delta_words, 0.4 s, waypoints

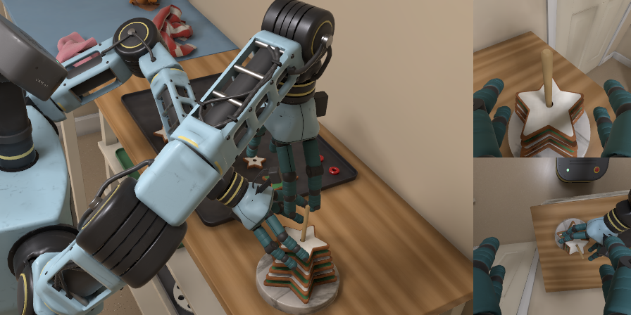R 84 542 671, 0 100 0, -37 0 93, 112, tips 19 -66 131, 19 66 131, -19 66 131, -19 -66 131. L 143 780 793, 83 53 -16, -19 0 -98, 110, tips 19 65 131, 19 -61 132, -19 -59 133, -19 59 133. Base. Camera 912, 2 61 79, 100 -4 0

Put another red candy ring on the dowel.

R right 0 L left 20 up 22 away 7 tipaway 0 close 20t500488499i500510499m500506499r500494498 B500500500
